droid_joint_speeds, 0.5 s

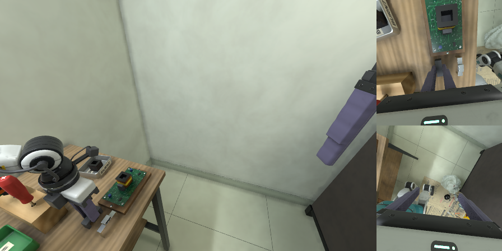R joints -8 133 37 109 138 -95 39, 336 -285 1157, 0 0 -100, 0 -100 0, 128. L joints 110 71 -122 123 -92 75 36, 368 316 851, 1 0 -100, -26 -97 0, 20. Torso joints 333. Base. Camera 159 4 1323, 84 4 -54, 4 -100 0

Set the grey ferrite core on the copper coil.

[0.00, 0.00, 0.00, 0.01, -0.01, 0.01, 0.00, 0.00, 0.28, -0.05, 0.16, -0.05, 0.32, 0.30, -0.04, 1.00, 0.003, 0.000, 0.000, 0.000]
